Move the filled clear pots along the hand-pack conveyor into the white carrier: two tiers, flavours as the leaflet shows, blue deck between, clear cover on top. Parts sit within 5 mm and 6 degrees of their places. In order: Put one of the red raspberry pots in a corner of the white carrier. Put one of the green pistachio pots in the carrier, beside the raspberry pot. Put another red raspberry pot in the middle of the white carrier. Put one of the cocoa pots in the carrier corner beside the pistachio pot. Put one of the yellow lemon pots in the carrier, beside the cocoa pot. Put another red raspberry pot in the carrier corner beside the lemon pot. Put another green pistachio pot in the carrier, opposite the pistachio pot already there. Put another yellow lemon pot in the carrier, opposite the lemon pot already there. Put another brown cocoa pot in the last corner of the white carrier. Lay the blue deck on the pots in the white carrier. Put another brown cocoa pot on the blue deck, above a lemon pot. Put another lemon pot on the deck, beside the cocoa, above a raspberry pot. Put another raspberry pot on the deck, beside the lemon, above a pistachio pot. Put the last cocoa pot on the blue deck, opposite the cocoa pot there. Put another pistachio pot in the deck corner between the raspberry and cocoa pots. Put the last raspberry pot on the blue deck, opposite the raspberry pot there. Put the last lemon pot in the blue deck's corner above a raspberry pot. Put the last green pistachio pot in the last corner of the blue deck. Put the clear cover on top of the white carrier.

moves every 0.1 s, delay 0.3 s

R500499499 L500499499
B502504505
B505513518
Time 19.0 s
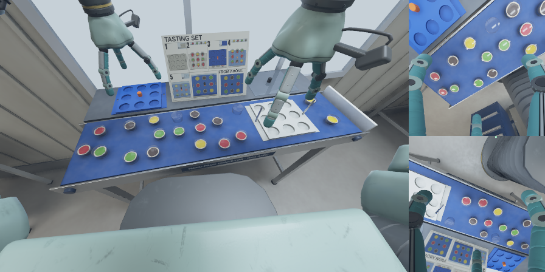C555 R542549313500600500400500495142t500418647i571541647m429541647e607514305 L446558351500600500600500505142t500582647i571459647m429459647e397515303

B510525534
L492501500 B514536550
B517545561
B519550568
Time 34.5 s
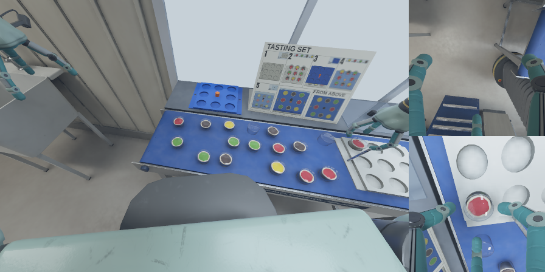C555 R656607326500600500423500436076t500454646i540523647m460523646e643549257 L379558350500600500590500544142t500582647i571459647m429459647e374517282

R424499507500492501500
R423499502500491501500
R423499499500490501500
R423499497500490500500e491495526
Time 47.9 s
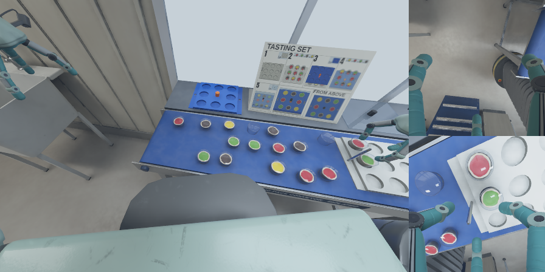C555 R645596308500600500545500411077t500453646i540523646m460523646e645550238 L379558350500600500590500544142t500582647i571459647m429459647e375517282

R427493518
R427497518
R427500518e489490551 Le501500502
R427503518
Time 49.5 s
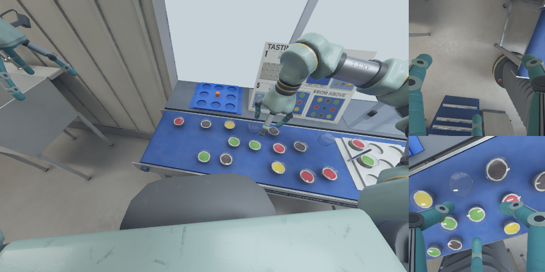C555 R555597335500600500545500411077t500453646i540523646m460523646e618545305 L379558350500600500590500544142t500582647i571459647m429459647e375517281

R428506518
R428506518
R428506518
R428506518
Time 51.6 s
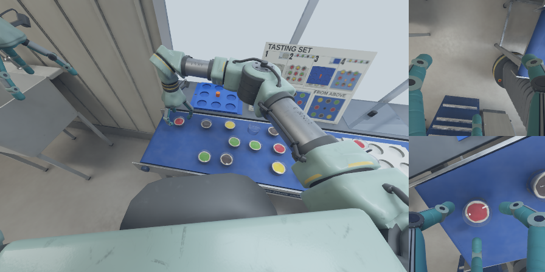C555 R474612359500600500545500411077t500453646i540523646m460523646e538552329 L379558350500600500590500544142t500582647i571459647m429459647e375517281

R503499498
hold
hold
hold
hold
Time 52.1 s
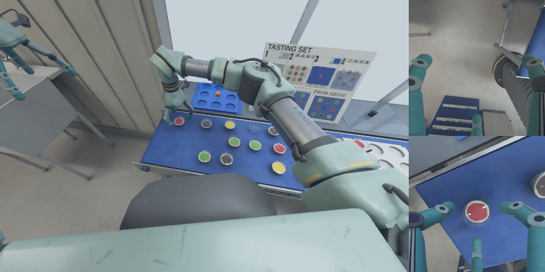C555 R474612359500600500545500411077t500453646i540523646m460523646e538552329 L379558350500600500590500544142t500582647i571459647m429459647e375517281

R502505499t500508500i493496500m507496500
R502512499t500512500i490494500m510494500
R502516499t500512500m510494500
R502515499t500502500i498498500m503498500
R501510498t500510497i487492496m513492496
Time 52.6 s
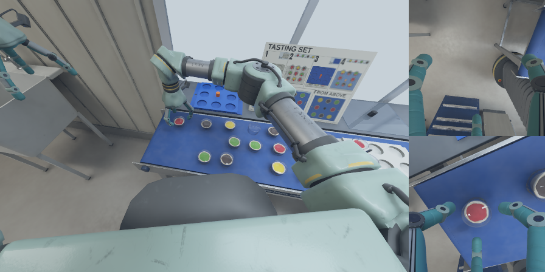C555 R474613359500600500545500411066t500459646i536521646m464520646e539553329 L379558350500600500590500544142t500582647i571459647m429459647e375517281

Rt500503500i497498500m503498500
R501501498i497499501
Rt500508498i490494497m510495497
Rt500518493i477487490m523487490
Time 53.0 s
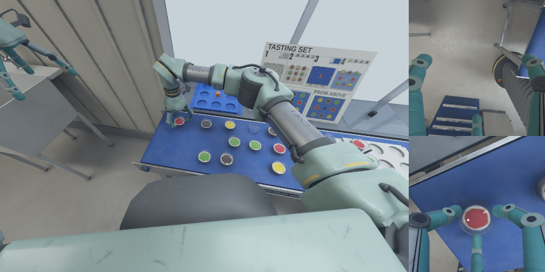C555 R474617359500600500545500411050t500466646i529516645m472516645e539556329 L379558350500600500590500544142t500582647i571459647m429459647e375517281

Rt500522491i473484486m527485486
R502494499t500519493i476486489m524486489
R503487499t500517494i478487490m521487490
R508476497t500516494i479487491m520488491e504489502
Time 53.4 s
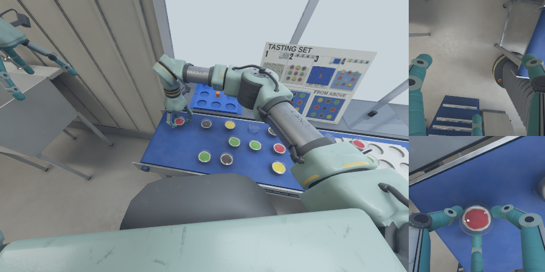C555 R474618358500600500545500411047t500468645i528516645m473516645e539556329 L379558350500600500590500544142t500582647i571459647m429459647e375517281

R516468495t500515495i480488492m519489492e515486503
R533466491i481488492m518489492
R549468487
R562474483t500514495m518490493
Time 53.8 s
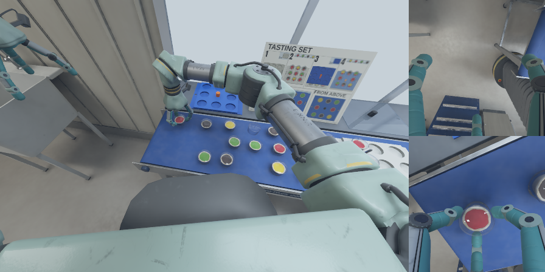C555 R477611358500600500546500411048t500468645i528516645m473515645e541553330 L379558350500600500590500544142t500582647i571459647m429459647e375517281

R569480480500501500500
R572484480
R573487479
R573488479499501499500
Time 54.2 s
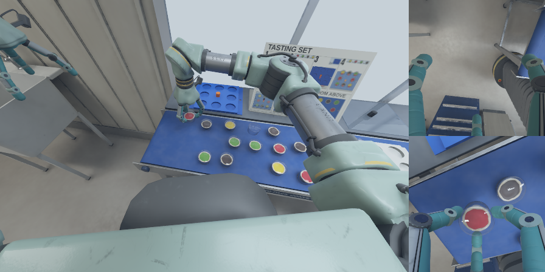C555 R492604353500600501545501411048t500468646i528516645m473516645e559549331 L379558350500600500590500544142t500582647i571459647m429459647e375517281

R574489479
R574489479499502500500
R574490480e566497473
R573490479e566497468
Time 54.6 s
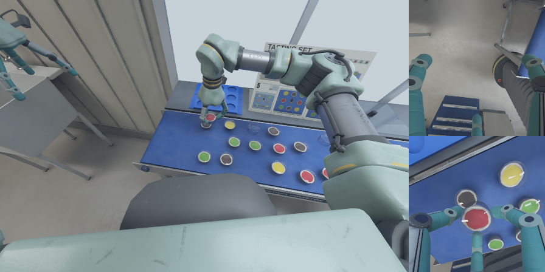C555 R515600347500600501544501410048t500467646i528516645m473516645e582546326 L379558350500600500590500544142t500582647i571459647m429459647e375517281

R573490479500501499500e564499464
R573489479500501499500e561497460
R573489480e559494455
R573489480499501500500
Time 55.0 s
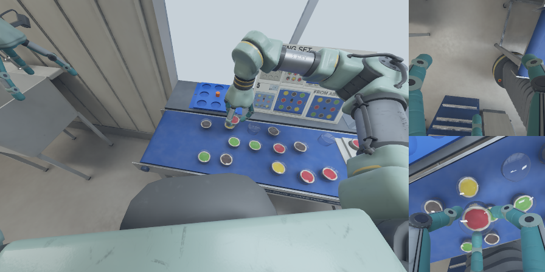C555 R537597340499600500543501410048t500467646i528516645m473516645e603545316 L379558350500600500590500544142t500582647i571459647m429459647e375517281

R573490480499501500500
R573490479499502500500
R573490479
R573490479i482488492m517489493
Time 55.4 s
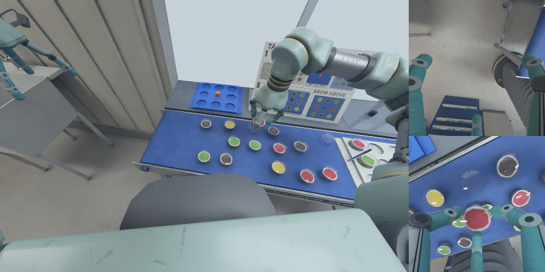C555 R560594334500600500542501409048t500467646i528516645m473516645e622543300 L379558350500600500590500544142t500582647i571459647m429459647e375516281

R573490480500501499500
R573490480
R572489480500502499500
R572490479
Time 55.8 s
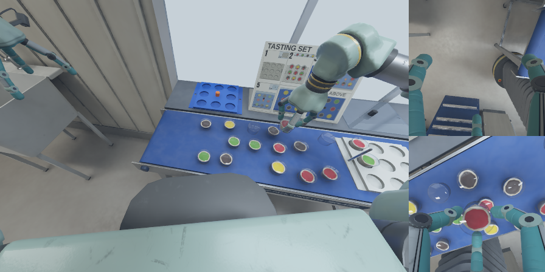C555 R583591327500600500541500409048t500467646i528516645m473515645e635542281 L379557350500600500590500544142t500582647i571459647m429459647e375516282

R572490479
R572491479500501500500
R572492479500501500500
R572493479
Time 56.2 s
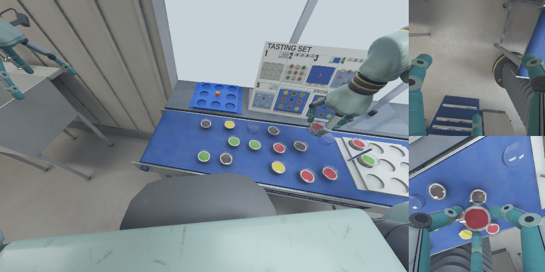C555 R608587320500600500539500408048t500467646i528516645m473515645e642544262 L379557350500600500590500544142t500582647i571459647m429459647e375516282

R573495479500501499500
R573497479500501499500
R573500479
R572504479500501499500t500515495i481488492
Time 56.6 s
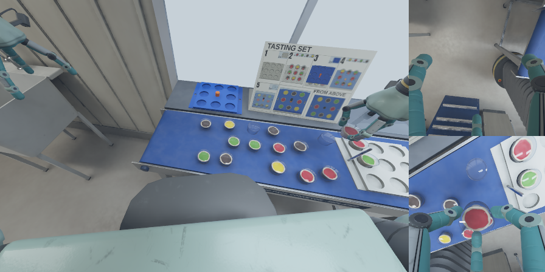C555 R628586314499600500538501408048t500467646i528516645m473515645e645548249 L379557350500600500590500544142t500582647i571459647m429459647e375516282

R571509480500501499500
R570516480500501499500
R567523481500501499500
R560534482500501499500
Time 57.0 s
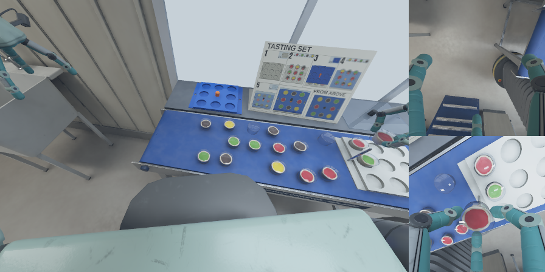C555 R654588307499600500537501407048t500467646i528516645m473515645e645550240 L379557350500600500590500544142t500582647i571459647m429459647e375516282

R551543485e500508497 Le501499502
R536548489
R523546493
R511538495
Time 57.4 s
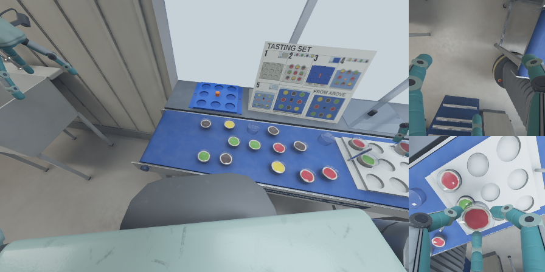C555 R671597302499600500536500407048t500467646i528516645m473515645e645551238 L379557350500600500590500544142t500582647i571459647m429459647e375516282

R504527497
R500514498
hold
R499501499
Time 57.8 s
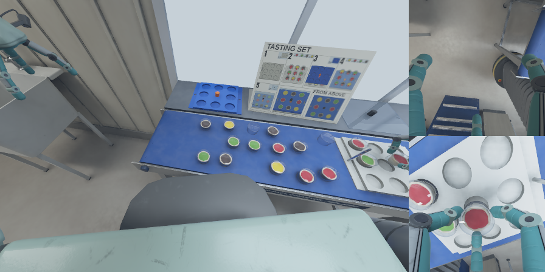C555 R677612300500600500536500407048t500467646i528516645m473515645e645553237 L379558350500600500590500544142t500582647i571459647m429459647e374517282

hold
hold
hold
hold
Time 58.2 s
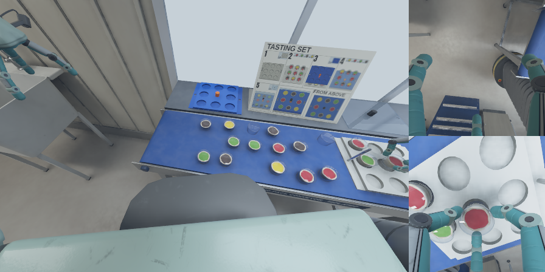C555 R677613300500600500536500407048t500467646i528516645m473515645e645553237 L379558350500600500590500544142t500582647i571459647m429459647e375517282

hold
R498498499
R497497499
hold
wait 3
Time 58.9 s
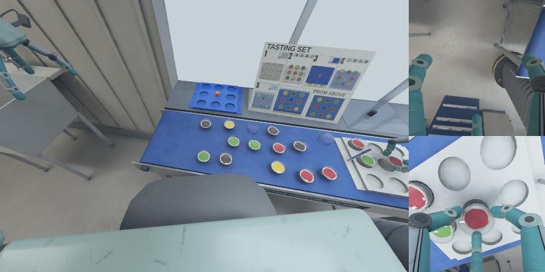C555 R676613300500600500536500407048t500467646i528516645m473515645e645554237 L379558350500600500590500544142t500582647i571459647m429459647e375517282

R499500499
R498502498
R498505498
R498506498
R499506498
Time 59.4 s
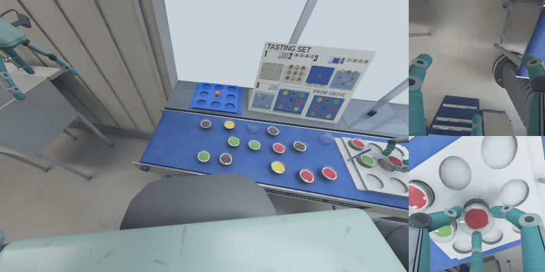C555 R676613300500600500536500407048t500467646i528516645m473515645e645554237 L379558350500600500590500544142t500582647i571459647m429459647e375517282

R499506499
R499505499
R499503499
R499501499
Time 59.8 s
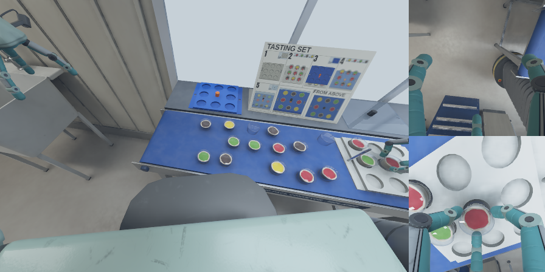C555 R676616300500600500536500407048t500467646i528516645m473515645e645554236 L379558350500600500590500544142t500582647i571459647m429459647e375517282

Ri482487492m517489493
hold
hold
Rt500510497i487491495m511493496
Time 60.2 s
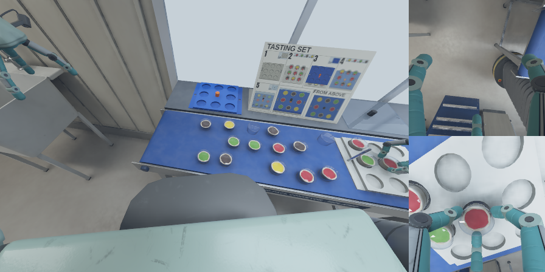C555 R676617300500600500536500407048t500467646i528516645m473515645e645554236 L379558350500600500590500544142t500582647i571459647m429459647e375517282

R499497499t500502499i497498499m503498499
Rt500499500i501501500m499501500
R499497499t500498500i502501500m498501500
R499493499t500497500i503502500m497502500
R499487499t500495500i504503500m494503500
R498475499t500489501i510506501m489506501
R494464500m490506501
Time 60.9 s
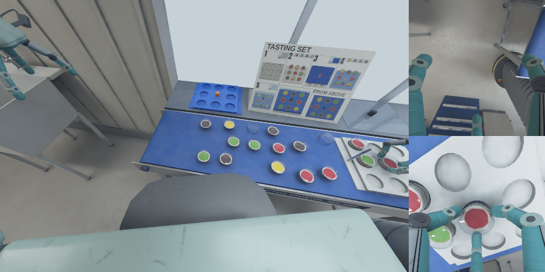C555 R676616300500600500536500407053t500465646i530517646m471516646e645554236 L379558350500600500590500544142t500582647i571459647m429459647e375517282

R482454504
R469450508i503502500e499496504
R453455513e500497508
R442463516
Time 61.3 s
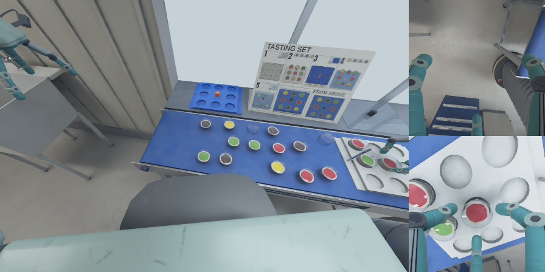C555 R675609300500600500536500407073t500455647i539522647m462522647e645552236 L379558350500600500590500544142t500582647i571459647m429459647e374517282

R434474518
R431482518
R429489519
R428494519
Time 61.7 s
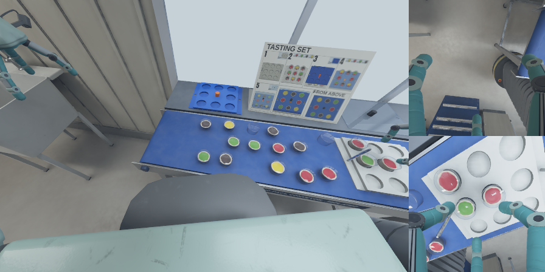C555 R661596305500600500536500407077t500453647i541523647m460523647e645552238 L379558351500600500590500544142t500582647i571459647m429459647e374517282

R428499519
R428501519
R428503519
R428505519
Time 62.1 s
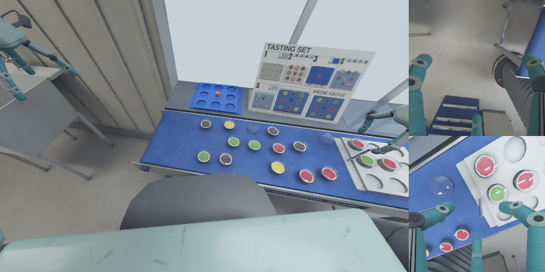C555 R639593312501600500536500407077t500453647i541523647m460523647e645550244 L379558350500600500590500544142t500582647i571459647m429459647e375517282

R428506519
R428507519e486488551
R428507519
R428507519
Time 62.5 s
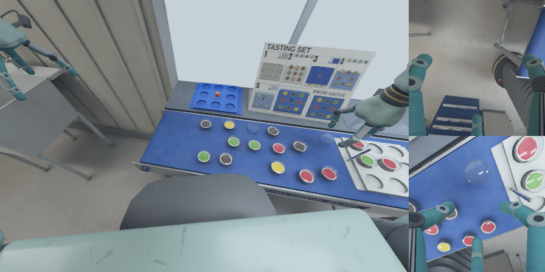C555 R617594319501600500536500407077t500453647i541523647m460523647e643547257 L379558350500600500590500544142t500582647i571459647m429459647e375517282

R429507519
R428508519
R429508519
R428508518
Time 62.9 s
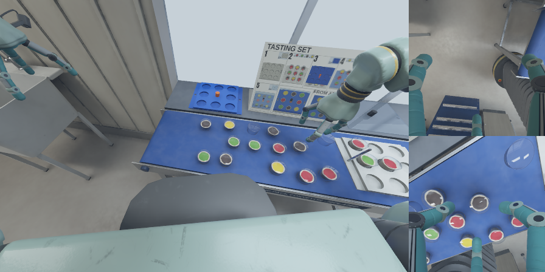C555 R594597326501600500536500407077t500453647i541523647m460523647e638543274 L379558350500600500590500544142t500582647i571459647m429459647e375517282

R429507519
R428507519
R429507519
R429508519
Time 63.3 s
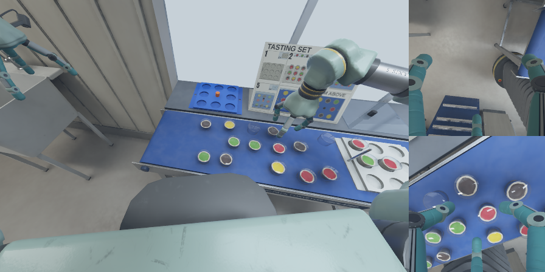C555 R572599333501600500536500407077t500453647i541523647m460523647e627543294 L379558350500600500590500544142t500582647i571459647m429459647e375517281

R429508519
R429508519
R429507519
R429508519
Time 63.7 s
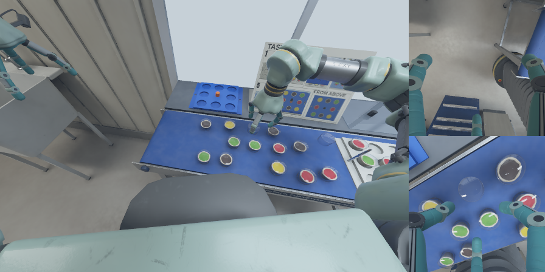C555 R547602341501600500536499407077t500453647i541523647m460523647e611544311 L379558350500600500590500544142t500582647i571459647m429459647e375517281

R429508519
R431508518
R439510516
R450511513
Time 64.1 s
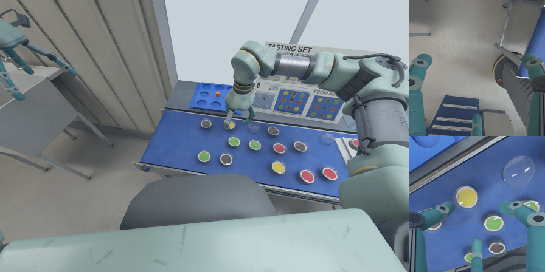C555 R528605347500600499536499407077t500453647i541523647m460523647e591546323 L379558350500600500590500544142t500582647i571459647m429459647e375517281

R466513509
R480512505
hold
R498504500
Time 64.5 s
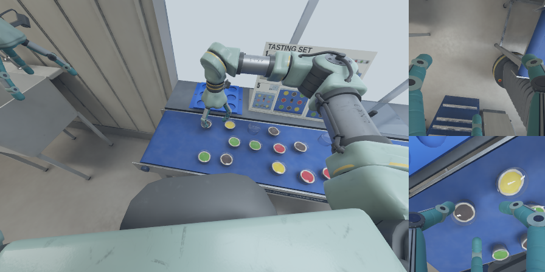C555 R509608353501600499536499407077t500453647i541523647m460523647e574548329 L379558350500600500590500544142t500582647i571459647m429459647e375516281

R500501499
hold
hold
hold
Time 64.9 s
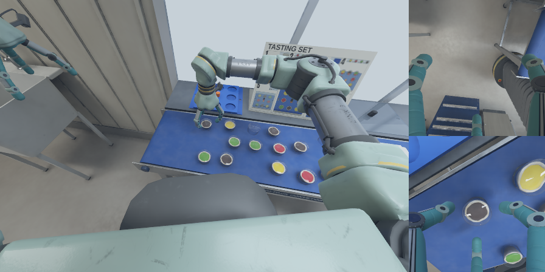C555 R505611354500600500536500407077t500453647i541523647m460523647e571550329 L379558350500600500590500544142t500582647i571459647m429459647e375516281

hold
hold
R503499499
R504499499
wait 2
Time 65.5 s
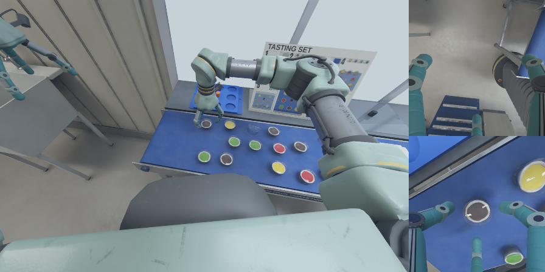C555 R505611354500600500536500407077t500453647i541523647m460523647e571550329 L379558350500600500590500544142t500582647i571459647m429459647e375516281

hold
hold
R501505499t500508500i493496500m507496500
R501512499t500512500i490494500m510494500
R501516499t500512500i490494500m510494500
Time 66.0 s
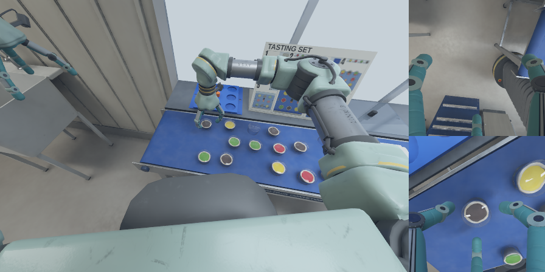C555 R506612354500600500536500407077t500453647i541523647m460523647e572550329 L379558350500600500590500544142t500582647i571459647m429459647e375516281

R501516499t500503499i496498499m504498499
R501511498t500512497i485492496m515492496
Rt500502499i498499499m503499499
Rt500511497i488493496m512493496
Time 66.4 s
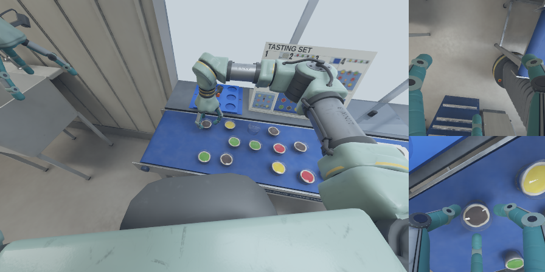C555 R506616354500600500536500407055t500465647i531518647m469518647e572553329 L379558350500600500590500544142t500582647i571459647m429459647e375516281

Rt500518494i478487491m521487491
Rt500522492i474485488m525485488
R502499499t500520493i476486490m523486490
R502494499t500518494i479488491m521488491
R502488499t500517494i481489492m519489492
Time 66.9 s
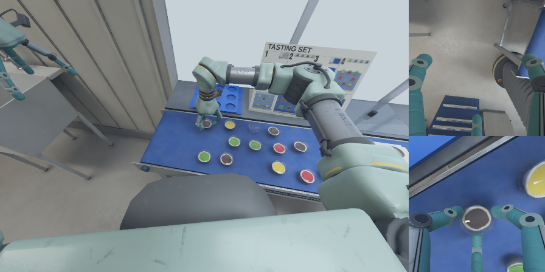C555 R506617354500600500536500407048t500468646i528516645m473515645e572554329 L379558350500600500590500544142t500582647i571459647m429459647e375516281

R506476497t500515495i483489493m518490493
R512466494t500514496i484490494m516491494
R528463487
R544466480t500513496i485491495m515491495
R558474474m515492495
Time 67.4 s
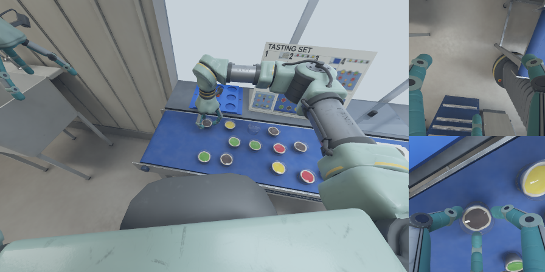C555 R506613353500600500536500407048t500468646i528516645m473516645e573550329 L379558350500600500590500544142t500582647i571459647m429459647e375516281

R566481471500499500500i486491495m514492495
R570488469t500512496
R571493469499498500500i487492495m513492495
R571497468t500511497m513493496
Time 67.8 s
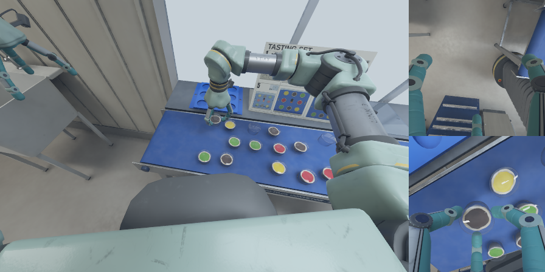C555 R519604347500600501536501407048t500468646i528516646m473516646e589544324 L379558350500600500590500544142t500582647i571459647m429459647e375516281

R571498468499498500500i487492496m512493496
R571499468
R571499468
R571499468500498499500i488492496
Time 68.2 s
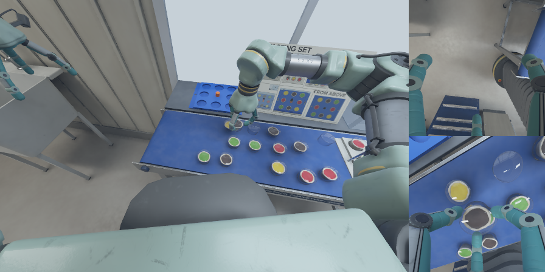C555 R541602338500600500538500407049t500467646i528516646m473516646e610543311 L379558350500600500590500544142t500582647i571459647m429459647e375517281

R571499468
R571499469
R571499469500498500500t500510497i488493496m511493496
R571499469i489493496
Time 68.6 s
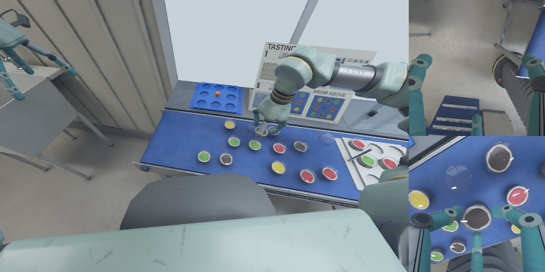C555 R566602326500600500540500408049t500467646i528516646m473516646e628544293 L379558350500600500590500544142t500582647i571459647m429459647e375517281

R571499468
R571499468499499500500
R570499468499498500500
R570499468
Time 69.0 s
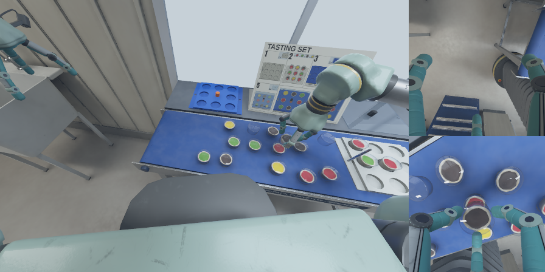C555 R585602318500600501541501409049t500467646i528516646m473516646e640546269 L379558350500600500590500544142t500582647i571459647m429459647e375517282

R570499467500498499500
R570499467
R570499467500498499500e500509441
R570499467e497509449
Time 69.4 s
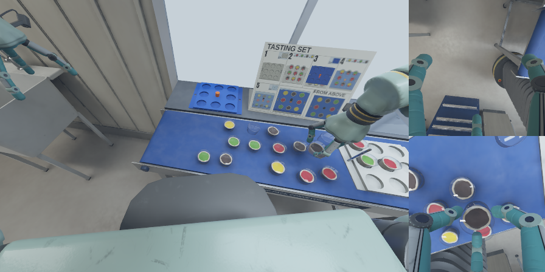C555 R610602306499600500543501410049t500467646i528516646m473516646e645550245 L379558350500600500590500544142t500582647i571459647m429459647e375517282

R570501468500498499500
R569505468
R567510469
R557518473
